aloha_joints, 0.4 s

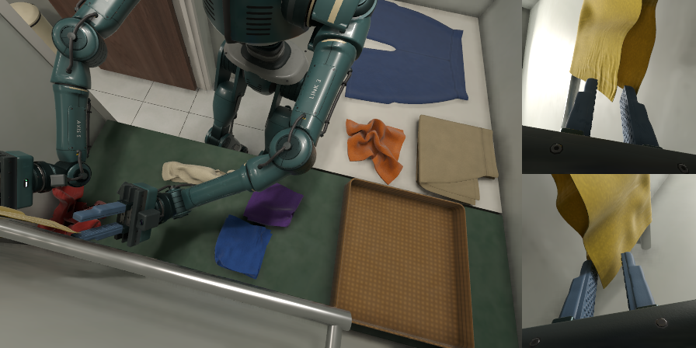R joints 75 12 -119 35 -53 -89 83, 716 -217 1133, 58 -11 81, -81 -21 55, 26. L joints 71 10 -105 55 -79 -84 34, 647 31 1134, 54 -19 82, 84 22 -50, 25. Torso joints 421. Base. Camera 571 290 1530, -33 -13 -93, -48 88 5
[1.243, 0.170, -1.825, 0.961, -1.383, -1.461, 0.600, 0.23, 1.315, 0.208, -2.072, 0.618, -0.920, -1.545, 1.442, 0.24, 0.421, 0.000, 0.000, 0.000]

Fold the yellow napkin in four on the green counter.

[1.258, 0.176, -1.817, 0.975, -1.377, -1.446, 0.593, 0.23, 1.330, 0.225, -2.070, 0.648, -0.921, -1.544, 1.432, 0.24, 0.421, 0.000, 0.000, 0.000]
